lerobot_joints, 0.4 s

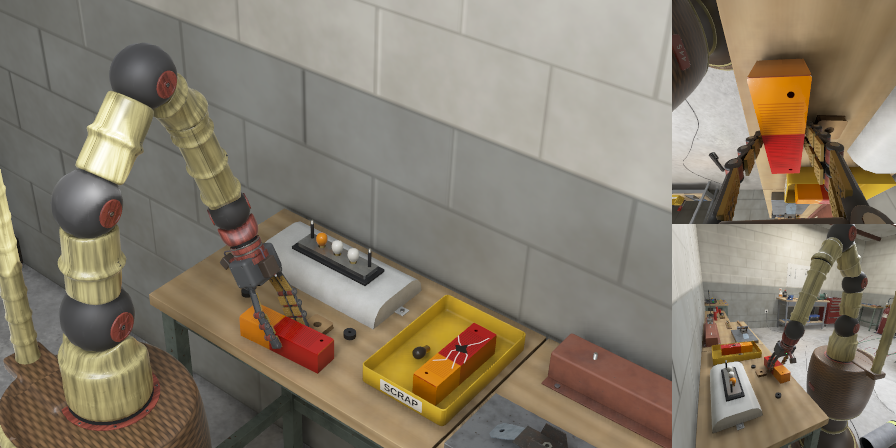R joints -13 4 29 125 -55 36 141, 414 -50 45, 9 -47 -88, 98 19 -1, 63. Torso joints 142. Camera -635 -1319 1460, 56 60 -57, 73 -68 0
{"j1.pos": -12.6, "j2.pos": 4.4, "j3.pos": 29.3, "j4.pos": 124.8, "j5.pos": -55.0, "j6.pos": 35.9, "j7.pos": 140.9, "grip.pos": 48, "t1.pos": 142.0}

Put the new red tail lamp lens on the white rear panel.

{"j1.pos": -12.6, "j2.pos": 4.4, "j3.pos": 29.3, "j4.pos": 124.9, "j5.pos": -55.1, "j6.pos": 35.9, "j7.pos": 141.0, "grip.pos": 40, "t1.pos": 142.0}
